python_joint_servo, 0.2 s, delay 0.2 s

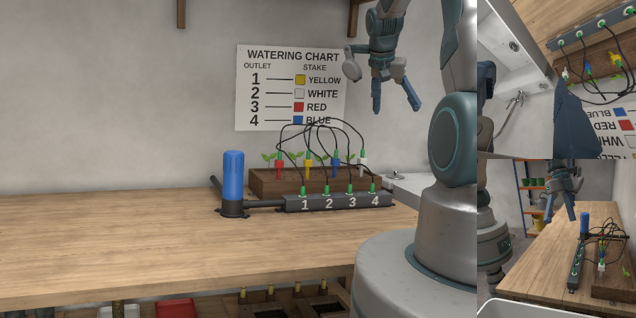R joints 18 28 89 -12 43 32, 658 -239 297, 30 -25 -92, 67 74 2, 90. Torso joints 233. Base. Camera -401 451 405, 94 -25 -22, -25 -97 3
arm.servo_j([0.310, 0.485, 1.548, -0.213, 0.743, 0.557])
arm.gripper.move(0.090)
torso.move(0.233)
base.move(0.000, 0.000, 0.000)

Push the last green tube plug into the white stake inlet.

arm.servo_j([0.338, 0.313, 1.750, -0.078, 0.694, 0.198])
